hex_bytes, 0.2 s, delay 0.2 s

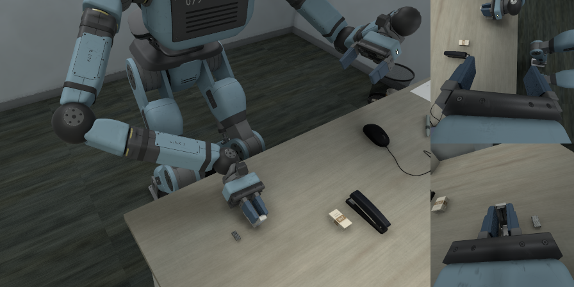R 131 705 510, 48 25 -84, -87 0 -49, 18. L 410 456 819, -67 61 -43, -48 9 87, 94. Camera 751, 2 67 74, 100 -3 0

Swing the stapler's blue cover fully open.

80B7FD8507F95B47F8FFF800800800800800800000
